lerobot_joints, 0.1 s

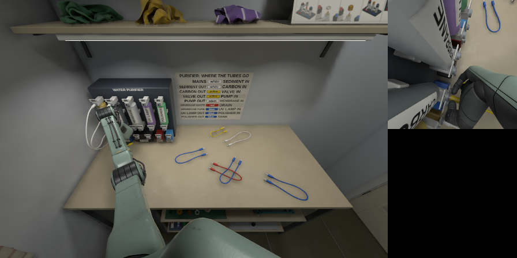R joints 31 55 55 -5 -90 141, 777 -428 141, 78 -10 -62, -62 -28 -73, 8, tips 20 36 128, 24 74 132, 8 54 78, -13 51 69. Torso joints 572. Base. Head -63 43. Camera 67 -74 758, 33 -66 -68, -89 -45 0
{"j1.pos": 30.7, "j2.pos": 55.4, "j3.pos": 54.5, "j4.pos": -5.0, "j5.pos": -90.1, "j6.pos": 140.9, "grip.pos": 7, "thumb_x.pos": 20.3, "thumb_y.pos": 36.4, "thumb_z.pos": 128.4, "index_x.pos": 24.4, "index_y.pos": 74.2, "index_z.pos": 131.6, "middle_x.pos": 8.3, "middle_y.pos": 53.7, "middle_z.pos": 78.0, "ring_x.pos": -13.5, "ring_y.pos": 50.7, "ring_z.pos": 69.0, "t1.pos": 572.3, "forward.pos": 0.0, "left.pos": 0.0, "turn_left.pos": 0.0, "pan.pos": -63.5, "tilt.pos": 42.9}

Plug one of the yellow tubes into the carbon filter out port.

{"j1.pos": 30.7, "j2.pos": 55.4, "j3.pos": 54.5, "j4.pos": -5.0, "j5.pos": -90.0, "j6.pos": 140.9, "grip.pos": 11, "thumb_x.pos": 22.3, "thumb_y.pos": 33.4, "thumb_z.pos": 128.5, "index_x.pos": 23.4, "index_y.pos": 76.3, "index_z.pos": 130.6, "middle_x.pos": 8.3, "middle_y.pos": 51.7, "middle_z.pos": 87.0, "ring_x.pos": -13.5, "ring_y.pos": 47.6, "ring_z.pos": 77.1, "t1.pos": 572.4, "forward.pos": 0.2, "left.pos": 0.0, "turn_left.pos": 0.0, "pan.pos": -63.3, "tilt.pos": 42.9}
